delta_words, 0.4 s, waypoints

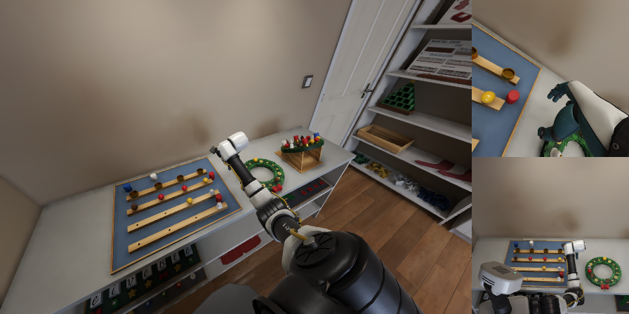R -39 549 631, 0 100 1, -38 0 92, 64, tips 14 7 124, 24 86 125, 6 87 125, -10 40 66, -21 39 59. Base. Camera 1473, 1 63 78, 100 -2 0

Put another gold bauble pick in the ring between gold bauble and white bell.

R left 105 down 11 near 68 ccw 15 open 1t500499500i500500500m500501500r500500499l500500499 B500500500
